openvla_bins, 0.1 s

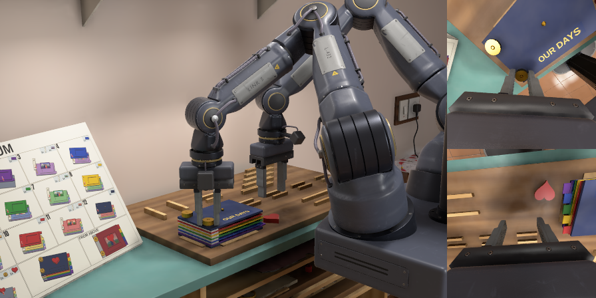R 119 99 1467, 2 97 23, -72 17 -67, 60. L -32 148 1263, 2 97 23, 100 -1 -5, 24. Base. Camera 519, -2 -97 -24

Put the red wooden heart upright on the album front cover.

128 128 128 128 128 128 139 128 128 128 129 173 139 0 128 128 128
